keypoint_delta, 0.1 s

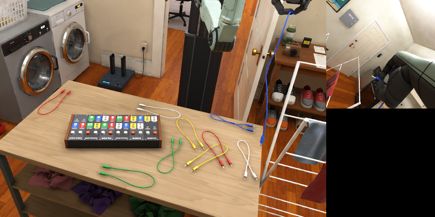R 448 300 938, 26 83 -49, 70 -51 -50, 0, tips 23 43 128, 25 66 131, 8 54 75, -14 52 67. Base. Camera 993, 4 60 80, 100 -6 0

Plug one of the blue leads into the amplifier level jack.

R500500500t503523486i506477483m500500500r500500500
